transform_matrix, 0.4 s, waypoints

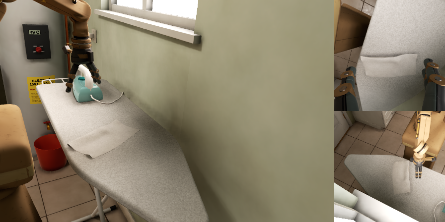R 376 103 1058, 1 1 -100, 89 46 2, 106, tips 0 -64 122, 10 63 123, -10 63 123. Camera 155 -717 1345, 53 75 -41, 84 -54 9
matrix: -0.459 0.888 0.013 0.376 0.888 0.459 0.011 0.103 0.004 0.016 -1.000 1.058; gripper: 0.106; thumb: 0.000 -0.064 0.122; index: 0.010 0.063 0.123; middle: -0.010 0.063 0.123

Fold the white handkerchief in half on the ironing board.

done
